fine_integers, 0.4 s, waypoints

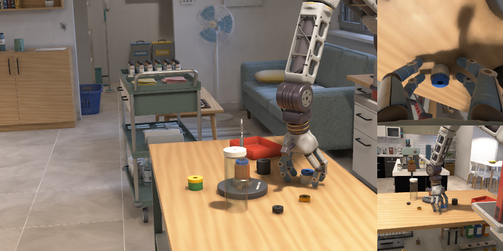R 607 281 21, -17 -17 -97, 70 -71 0, 67, tips 18 -42 147, 18 41 147, -18 42 147, -18 -42 147. Camera 1114 1885 572, -11 -97 -23, -99 12 -3
60713,28107,2066,28029,11545,-3344,6678,1830,-4160,14677,1842,4118,14681,-1842,4151,14678,-1842,-4159,14668

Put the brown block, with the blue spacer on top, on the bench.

60896,28188,6523,28091,11431,-3330,9264,1829,-5569,14682,1842,5533,14690,-1842,5518,14686,-1842,-5522,14677
